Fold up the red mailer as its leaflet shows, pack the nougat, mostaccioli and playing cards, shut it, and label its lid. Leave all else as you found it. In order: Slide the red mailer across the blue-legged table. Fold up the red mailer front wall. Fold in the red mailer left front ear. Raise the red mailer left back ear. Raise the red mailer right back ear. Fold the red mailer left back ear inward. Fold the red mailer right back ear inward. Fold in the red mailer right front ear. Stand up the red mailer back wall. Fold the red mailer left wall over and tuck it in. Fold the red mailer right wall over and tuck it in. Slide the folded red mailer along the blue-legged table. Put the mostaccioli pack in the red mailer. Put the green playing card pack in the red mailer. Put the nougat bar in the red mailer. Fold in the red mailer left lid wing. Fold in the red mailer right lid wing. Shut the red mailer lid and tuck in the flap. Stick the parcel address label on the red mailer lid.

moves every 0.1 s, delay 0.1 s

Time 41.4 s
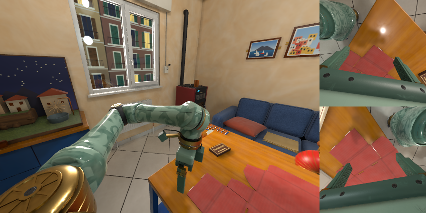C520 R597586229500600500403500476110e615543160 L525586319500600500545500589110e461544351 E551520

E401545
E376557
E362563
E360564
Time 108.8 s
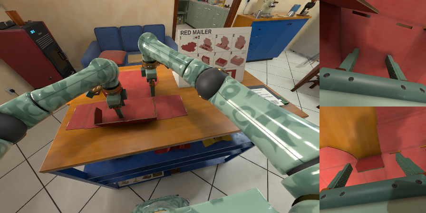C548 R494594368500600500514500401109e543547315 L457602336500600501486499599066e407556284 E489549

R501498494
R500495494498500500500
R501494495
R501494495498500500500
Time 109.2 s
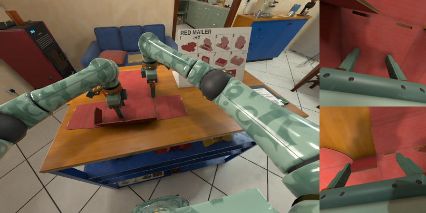C548 R494593364500600500514500401109e546548316 L457602336500600501486499599066e406556284 E489549

R500495495
R500496495498500499500
R500496494497500499500
R500495493496500500500
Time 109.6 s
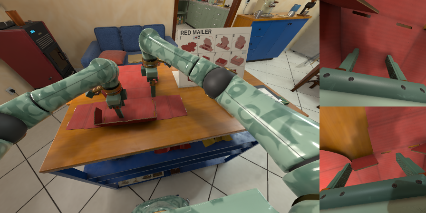C548 R495590362501600499514499401110e548547317 L457602335500600501486499599066e406555284 E489549

R500495492496500500500
R500495491495500499500
R500495489494499499500
R501495487494499499500
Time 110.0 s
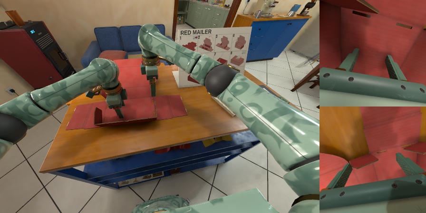C548 R495587359501600495513495401110e549545317 L457602335500600501486499599066e406555284 E489549

R501495484493500499500
R501495482492500499500
R502497481491500499500
R502500481
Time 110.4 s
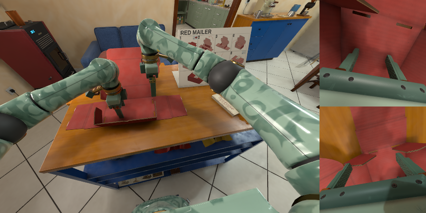C548 R496583353502599489514489402110e551542318 L457602336500600501486499599066e407556284 E489549

R503504480
R503507481
R502509483
R501511484
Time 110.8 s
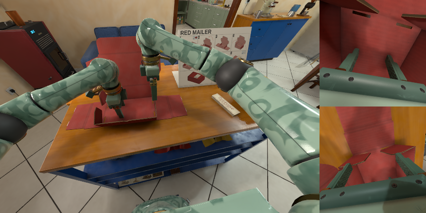C548 R497582345502599486514486402109e557542319 L457602336500600501486499599066e406556285 E489549

R502512487497500499493
R501513494499500500500e504513499
R500513501502500501487
R499513504504500500500
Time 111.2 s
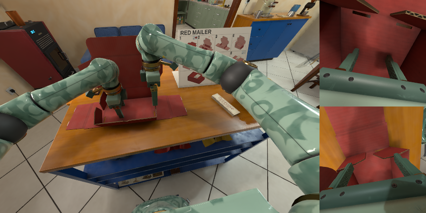C548 R497584340502599487513487402101e561545319 L457602336500600501486499599066e407556285 E489549

R499513505506500500483
R499514505507500501500
R499513505506500501485
R499514504504499500500
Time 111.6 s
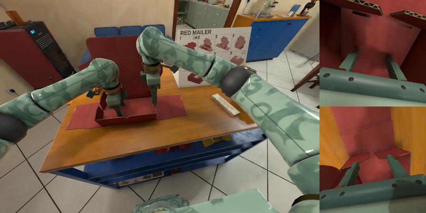C548 R497585342501600497513497401070e562547318 L457602336500600501486499599066e407556285 E489549

R499511503501499500493
R499513502500500500500
R500512501
R500512501
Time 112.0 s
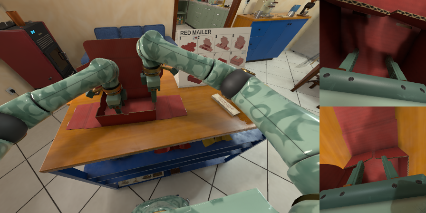C548 R497587343500600501514501401045e562549318 L457602336500600501486499599066e406556285 E489549

hold
hold
L500484501499500500496
L500465499499500499492
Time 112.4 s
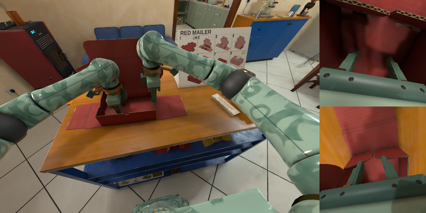C548 R497587343500600501514501401044e563549318 L457602335499600500486500599067e407556285 E489549

R500512501 L500451499
L499448500500499500495
L495450501499496500500
L489458500499492500494
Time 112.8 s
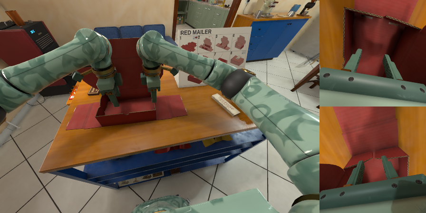C548 R497587342500600501514501401044e563549318 L457580335500600501485499599053e405542286 E489549

L481475499500486500500
L474490498500481500491
L466499497499475500500
L459502497499470501491e476497481
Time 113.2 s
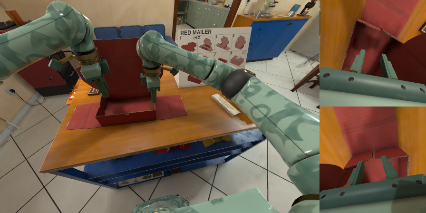C548 R497587342500600501514501401044e563549318 L448571334500600501461499592038e400531283 E489549

L457503496499468501500
L457504496499468500491
L457503496500468500500
L457503496500468501492
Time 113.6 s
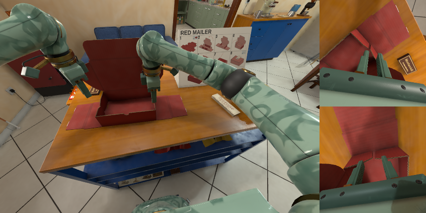C548 R497587342500600501514501401044e563549318 L429572331500600500422500563020e390530274 E489549

L457503496499468501500
L457503496499468500495
L459505496500469500500
L462508496500472501495
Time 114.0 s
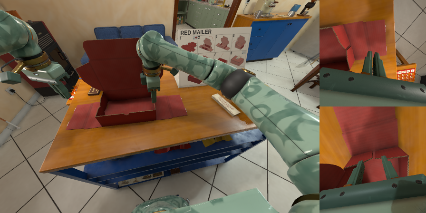C548 R497587342500600501514501401044e563549318 L410573329499600500402499518005e382528265 E489549

L468520497499478501500
L475534498500484501500
L484546499500491500500
L491551500500497500500
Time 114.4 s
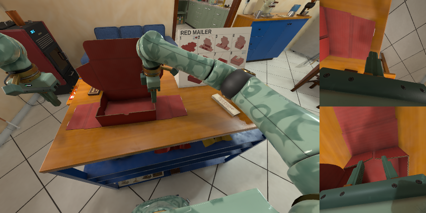C548 R497587342500600501514501401044e563549318 L397584327499600500401499487000e377532259 E489549

L495544501
L498531501
L499516501
hold
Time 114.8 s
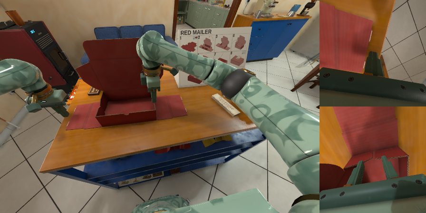C548 R497587342500600501514501401044e563549318 L395601327499600499401498486000e377540258 E489549

L500501501500500500500
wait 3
L500501503
L500502504
hold
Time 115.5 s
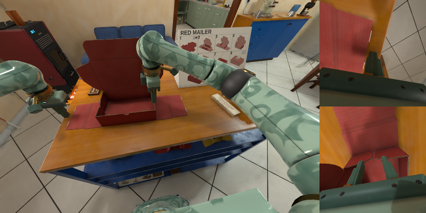C548 R497587342500600501514501401044e563549318 L395601327498600500401498486000e377541258 E489549

hold
hold
L500502501
L500506501
L500508501
